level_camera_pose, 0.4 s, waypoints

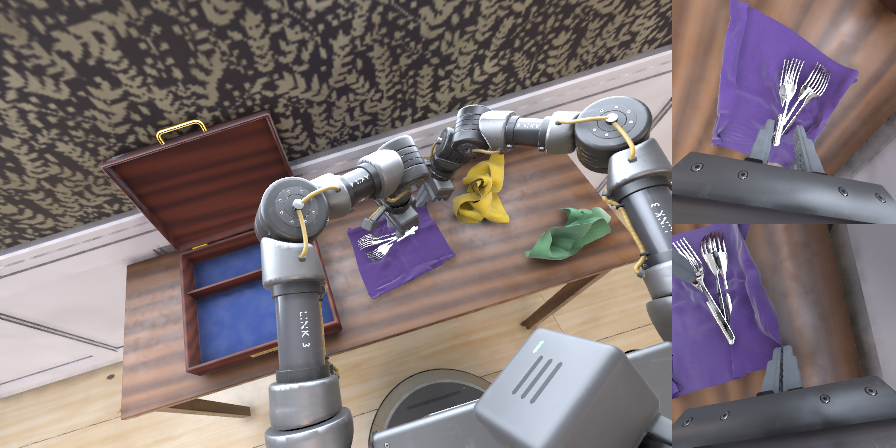R 104 864 546, -36 93 -9, -26 -1 97, 2. L 31 811 439, 0 100 1, -51 -1 86, 28. Base. Camera 883, -13 86 49, 99 15 0
R526716386464593491474499597002 L508703360500600501449499586028 B500500500

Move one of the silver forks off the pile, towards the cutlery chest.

R526716386464593491474500597000 L512716361500600501448499586028
